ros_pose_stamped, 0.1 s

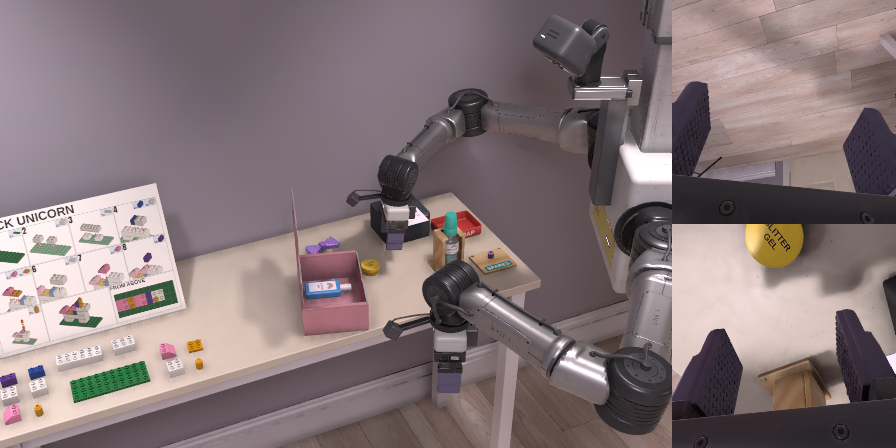R 537 -172 99, 9 2 -100, 17 -99 0, 66. L 429 406 215, 0 0 -100, 0 -100 0, 94. Base. Camera 506 1574 1281, 8 -83 -55, -100 -7 -4
right_pose: {position: {x: 0.5370, y: -0.1715, z: 0.0990}, orientation: {x: -0.995, y: -0.085, z: -0.044, w: 0.005}}
right_gripper: {position: 0.0664}
left_pose: {position: {x: 0.4287, y: 0.4061, z: 0.2150}, orientation: {x: 1.000, y: 0.000, z: 0.000, w: 0.000}}
left_gripper: {position: 0.0940}
base: {forward: 0.0000, left: 0.0000, turn_left: 0.000}

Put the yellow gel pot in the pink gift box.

right_pose: {position: {x: 0.5442, y: -0.1702, z: 0.0920}, orientation: {x: -0.995, y: -0.085, z: -0.043, w: 0.005}}
left_pose: {position: {x: 0.4286, y: 0.4061, z: 0.2149}, orientation: {x: 1.000, y: 0.000, z: 0.000, w: 0.000}}
